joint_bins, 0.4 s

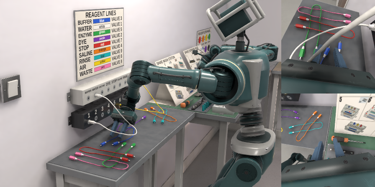R joints 78 109 -75 130 94 -55 2, 368 -396 1038, 54 20 -82, 34 -94 0, 30. L joints 98 20 -129 85 80 -96 154, 494 270 898, 1 73 -68, 100 -2 0, 35. Torso joints 407. Base. Camera -285 1601 1516, 43 -86 -26, -90 -45 1

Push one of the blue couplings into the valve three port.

129 128 128 128 128 128 128 71 112 129 134 124 112 130 127 80 128 128 128 128
